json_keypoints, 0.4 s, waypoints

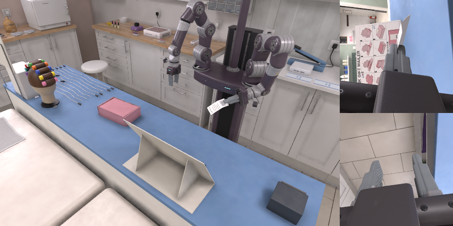R 268 -268 165, -1 0 -100, 100 1 -1, 50. L 311 144 191, 72 -63 -31, -23 21 -95, 0. Base. Camera 1373 562 860, -65 -51 -57, -62 78 2
{"right": {"points": [269.3, -268.3, 285.2, 233.5, -268.5, 165.4, 303.1, -268.1, 164.9]}, "left": {"points": [225.6, 219.2, 227.9, 309.2, 145.9, 181.5, 313.8, 141.7, 200.9]}, "base": [0.0, 0.0, 0.000]}

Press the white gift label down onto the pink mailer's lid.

{"right": {"points": [269.5, -271.0, 284.4, 233.7, -270.8, 164.7, 303.2, -270.4, 164.1]}, "left": {"points": [225.8, 216.6, 228.7, 309.4, 143.4, 182.3, 313.9, 139.3, 201.3]}, "base": [7.7, -55.4, 0.013]}
